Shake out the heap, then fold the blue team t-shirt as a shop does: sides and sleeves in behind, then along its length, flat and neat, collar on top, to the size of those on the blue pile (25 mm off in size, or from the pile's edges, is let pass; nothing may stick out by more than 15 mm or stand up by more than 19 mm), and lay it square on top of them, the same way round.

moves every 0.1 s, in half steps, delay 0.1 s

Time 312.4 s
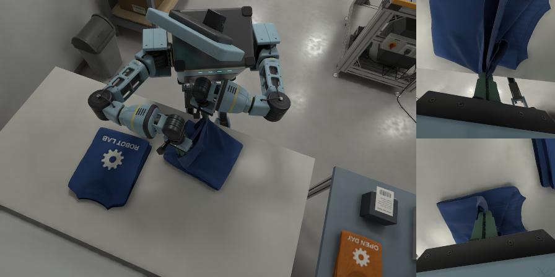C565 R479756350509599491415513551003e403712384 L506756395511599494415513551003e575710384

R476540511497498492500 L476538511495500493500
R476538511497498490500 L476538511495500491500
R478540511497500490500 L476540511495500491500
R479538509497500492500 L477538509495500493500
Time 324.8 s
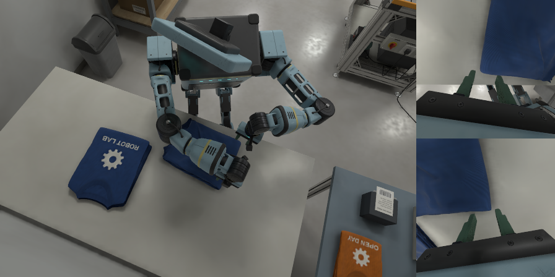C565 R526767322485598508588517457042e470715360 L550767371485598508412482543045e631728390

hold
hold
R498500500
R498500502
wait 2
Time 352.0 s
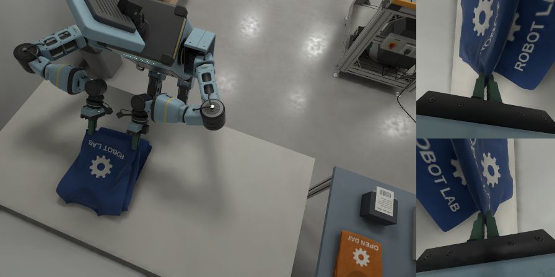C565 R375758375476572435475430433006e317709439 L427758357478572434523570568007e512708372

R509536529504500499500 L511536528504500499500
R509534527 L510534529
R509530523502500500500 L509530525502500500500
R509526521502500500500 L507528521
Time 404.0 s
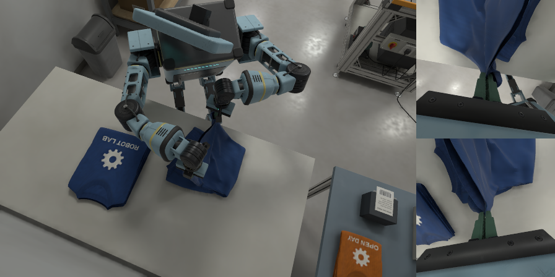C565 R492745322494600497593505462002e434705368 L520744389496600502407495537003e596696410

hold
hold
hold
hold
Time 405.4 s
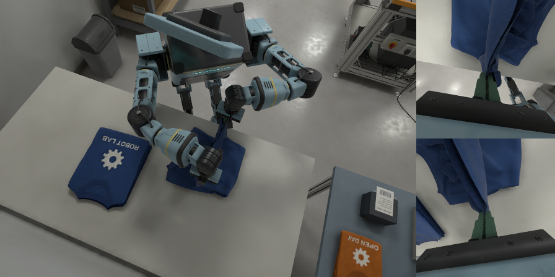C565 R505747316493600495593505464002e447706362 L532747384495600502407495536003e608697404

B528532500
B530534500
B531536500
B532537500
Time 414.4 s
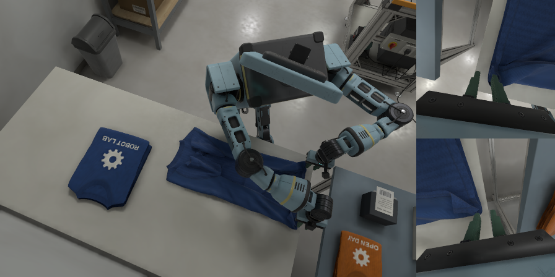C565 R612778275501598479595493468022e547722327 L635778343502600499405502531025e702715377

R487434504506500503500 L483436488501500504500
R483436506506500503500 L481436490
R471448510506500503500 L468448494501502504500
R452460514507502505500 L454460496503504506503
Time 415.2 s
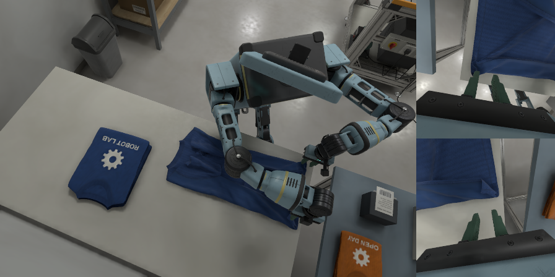C565 R597757280495599488594500466027e534711324 L619757340493600502406493534028e694705371

R445466517509504505500 L446466497503504508500
R450468516507504505500 L450468498503504508500
R469480510 L470480500
R489494505502500502500
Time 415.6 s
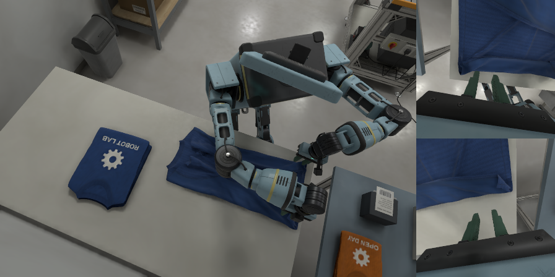C565 R586749284491599493593506464027e525707324 L608750340487599505408487536028e687703366

hold
hold
hold
hold
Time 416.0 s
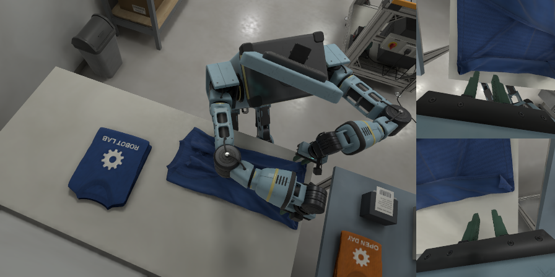C565 R586749284490599494593507464027e524707324 L608749340487599505408486536028e686702366

hold
L498502500
hold
L500500500
hold
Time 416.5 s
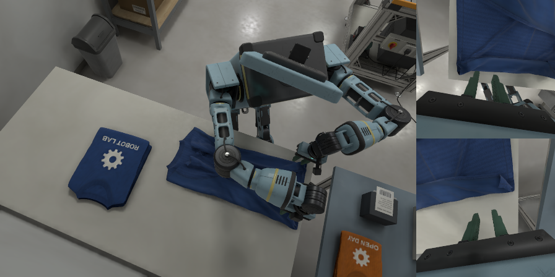C565 R586749284490599494593507464027e524707324 L608750340487599505408486536028e686703366

hold
B499499497
B497496488
B494492475
B491487461
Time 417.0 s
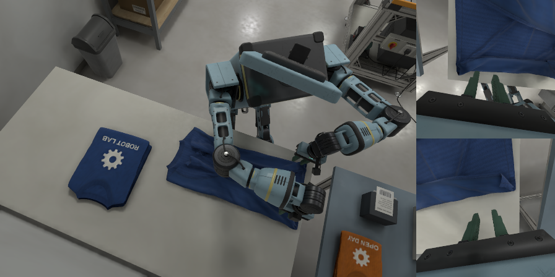C565 R582749285490599494592507462027e518707326 L605750340487599505409486538028e681702363

B488483449
B486481440
B484479433
B483477428
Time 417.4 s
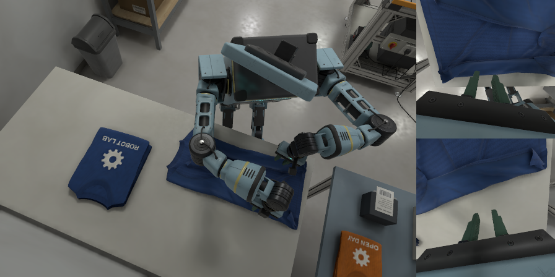C565 R553749288490599496586507450027e499707337 L584750340488599507415486550028e665702354

B482476425
L498500502 B482476425
B482477427
B484479432
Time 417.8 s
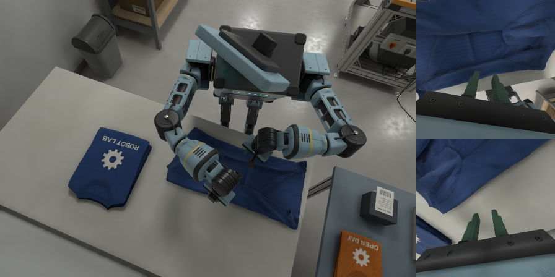C565 R509749303489599498573507432027e466707363 L550750347490599509428487568028e632702342

B486481439
B488484449
B490487460
B494491473
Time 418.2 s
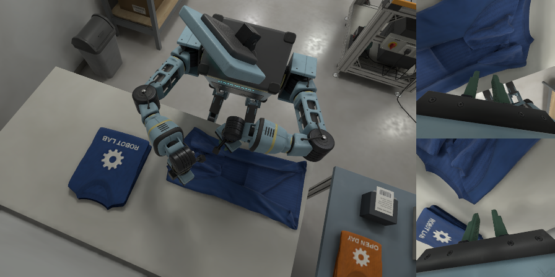C565 R475749323489599500559506420027e445707389 L524750358492599511442487580028e604702338

B497496486
hold
hold
hold
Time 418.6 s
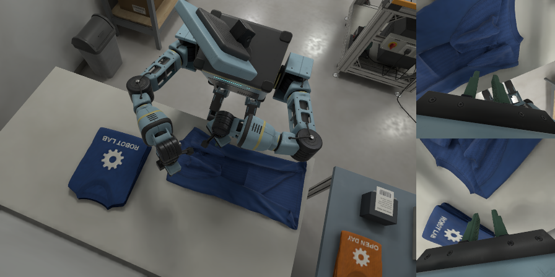C565 R467749330489599501555507417027e439707398 L517750363493599511446487583028e595702338

hold
R500500502500502498500 L500500500500502500500
R506502513499512492500 L509502495497510506500
R513504528500522486500 L515502492495520511500
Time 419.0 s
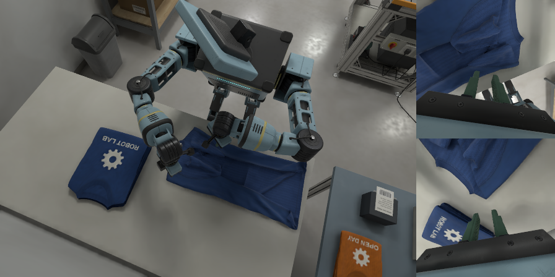C565 R467749330489599501555507417027e440707397 L517750362493599511446487583028e596703338

R516504534500526484500 L519502492494526515500
R516504532500528482503 L519502492496528516500
R516504532500528482500 L519504492496526514500
R514504532500528482500 L517504490494526513500
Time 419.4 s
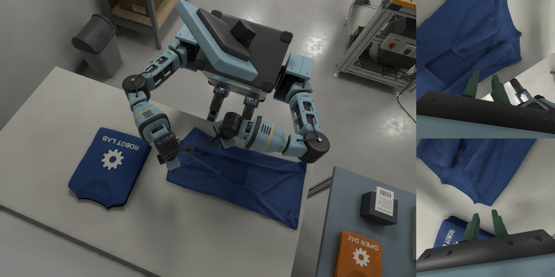C565 R470750336501600501539501408030e434710402 L521750361485598509463485592028e604705337

R514504532500528482500 L517502490494526515500
R514504532500528480500 L519502492494526515503
R514502530500528482500 L519502492494526513500
R516504530500528482500 L519502492494526513500
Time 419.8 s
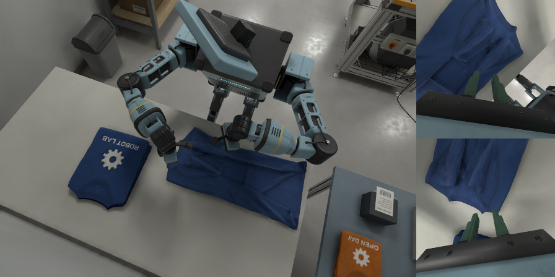C565 R473751343515599500519497402030e427714407 L525751359476597509483487598031e613709338

R516504530500528482500 L517502492496526514500
R514502532500528482500 L519502492496526514500
R514502530500526482500 L519502494494526515500
R514502530500526482503 L519502492494526515500
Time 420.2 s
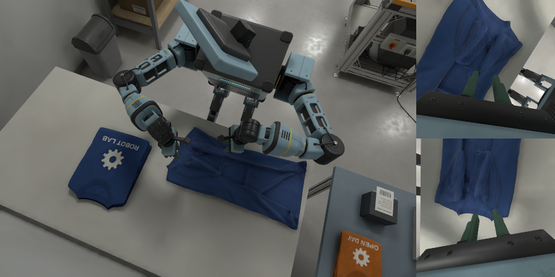C565 R476751349527596495497496400030e420717414 L529751357468594511504490599031e621713339

R514504530500528482500 L519504492494526513500
R512502530500528482500 L519502492494526513500e539508513
R512502530500528482500 L519502494496526516500
R513502528500526482500 L519502494496524514500
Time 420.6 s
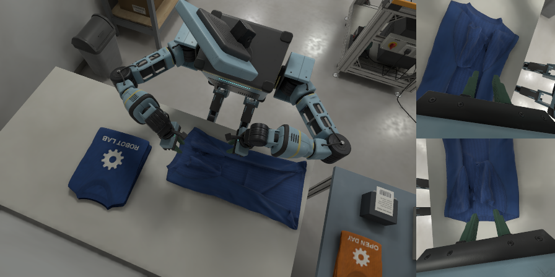C565 R479752356538592488476498403033e415721423 L533752355460591514525496597031e630716341

R508502517499516488500 L511502495497516508500
R503500506 L502500498
hold
hold
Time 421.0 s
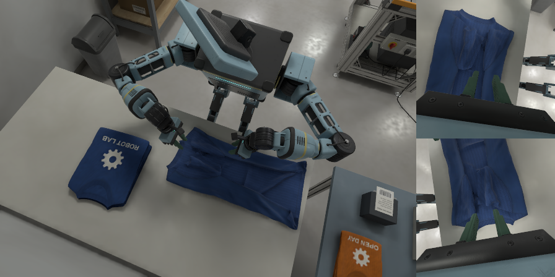C565 R481752360544588483463500407033e412723428 L536752355456588517537500593031e635718343

hold
hold
R500500498
hold
hold
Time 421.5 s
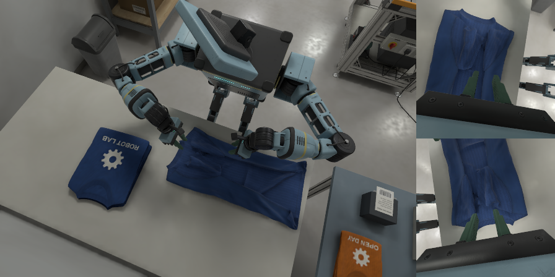C565 R481752360544588483464500407033e412723428 L536752355457588517536500593031e635718343

hold
R495500511 L476524499497504494500
R489500525 L452550498494510487500
R484502530 L440560499492512483500
R486500531 L440558497490512483500
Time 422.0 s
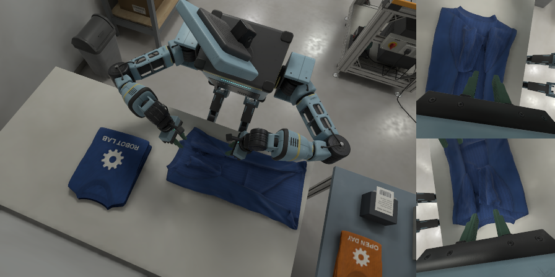C565 R480752362543588483464500407033e411723430 L531757354461591517540500592031e628719341

R488500531 L442558497490512483500
R488500529 L442558497492512485500
R486500529 L442558497492512485500
R486500529 L446554495492510485500e417504500
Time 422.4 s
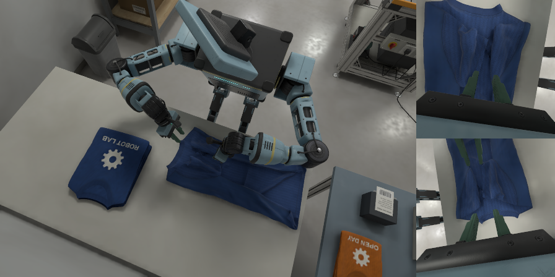C565 R477752369544588483464500407033e408723437 L518770354475596514548500588031e608722337

R492500519 L466540498493506491500
L488528499
L500522498
L502522500
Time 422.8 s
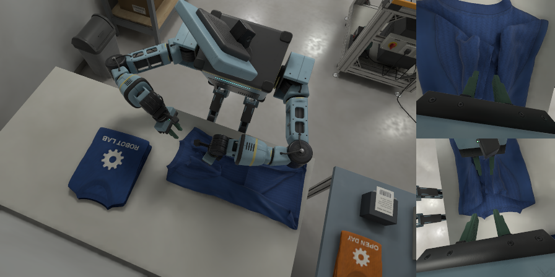C565 R475752373544588483464500407033e406723441 L510779353483598510552500585031e596724337

L500522500
R500500500 L500522500
L500522500
L500520500
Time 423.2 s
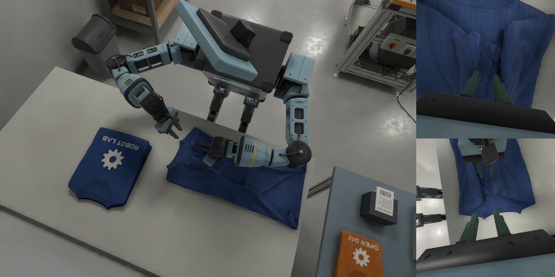C565 R475752372544588483464500407033e406723441 L510784353482598510552500585031e596727338

L500512500
hold
L500500500500500500497
hold
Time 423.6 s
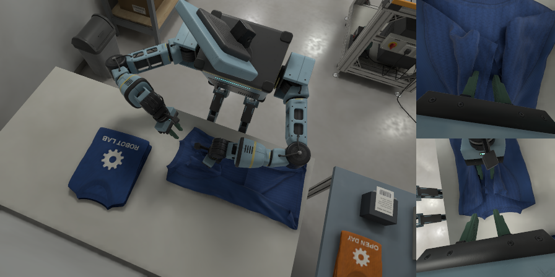C565 R476752372544588483464500407033e406723441 L510787353482598510552500585031e596728338

hold
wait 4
L502500500
hold
hold
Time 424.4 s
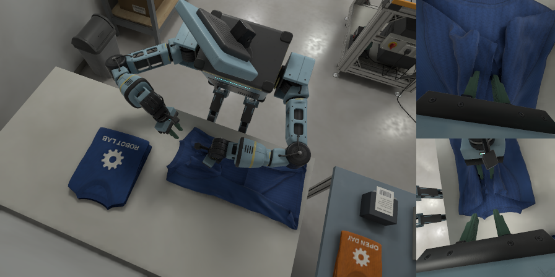C565 R476752372544588483464500407033e406723441 L510787353482598511552500585028e596728338

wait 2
L500502500
L500504498500500500495
L498504498
L498502498500500500494
L499500496
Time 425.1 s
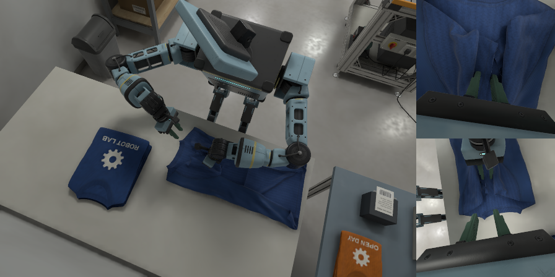C565 R476752372544588483464500407033e406723441 L510787353482598510552500585023e596728338

L499500496500500500495
L497500496
L497500496500500500496
L497500496
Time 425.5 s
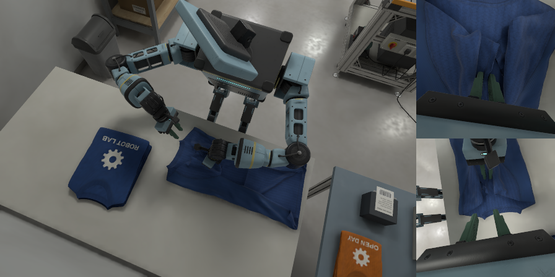C565 R476752372544588483464500407033e406723441 L510787352482598511552500585013e596729338

L497500496500500500497
L497500496
L499500496
L499502496
